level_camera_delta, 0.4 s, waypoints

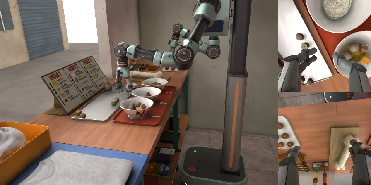R 227 383 1862, -23 97 8, -33 0 -94, 126, tips 0 -75 146, 12 74 147, -12 74 147. L -107 430 1255, -4 100 7, 70 8 -71, 41, tips 0 30 145, 12 -28 146, -12 -28 146. Base. Camera 1380, -2 33 94, 100 5 0

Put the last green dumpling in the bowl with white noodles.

R500500500500500500500 L468504528507436496500t500499500i500500500m500500500 B500500500
